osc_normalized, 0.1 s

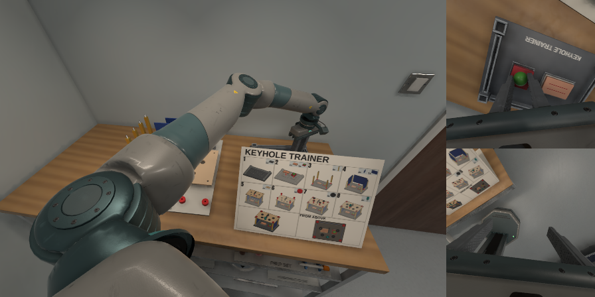R 467 -235 415, 0 0 -100, 0 -100 0, 128. L 784 279 56, 0 1 -100, -96 28 0, 32. Base. Head 47 41. Camera 114 62 628, 51 56 -66, 74 -68 0

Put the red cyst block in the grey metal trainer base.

[0.000, 0.000, 0.000, 0.000, 0.000, 0.000, -1.00, 0.000, 0.000, -0.013, 0.000, 0.000, 0.000, 1.00, 0.000, 0.000, 0.000, 0.000, 0.000]
